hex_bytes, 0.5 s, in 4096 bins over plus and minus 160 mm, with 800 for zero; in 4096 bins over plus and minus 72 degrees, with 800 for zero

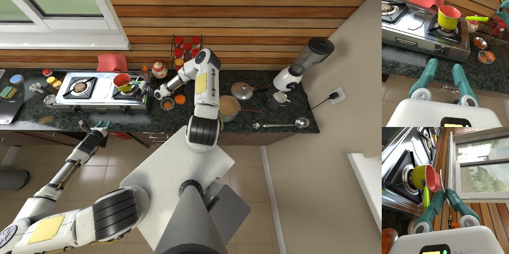R -336 627 521, -89 13 44, -18 -98 -6, 1. L -492 677 287, 0 45 89, 100 0 -1, 29. Camera 912, 0 93 36, 100 0 0

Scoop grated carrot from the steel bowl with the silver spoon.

A3E8DAC428027DA838FFF7FE7FC7FF80080080098E
